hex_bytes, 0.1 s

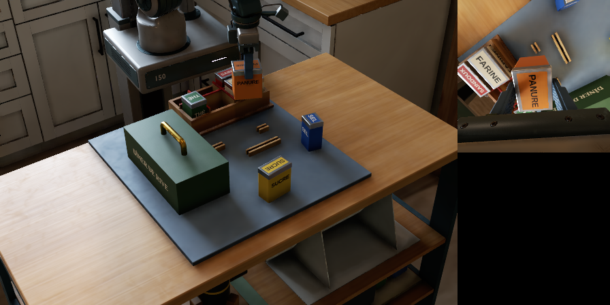R 20 812 1417, 0 100 0, 11 0 -99, 55. Base. Camera 1015, -2 60 80, 100 3 0

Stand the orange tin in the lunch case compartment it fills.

77576F7FA7FD8017109CB800800800
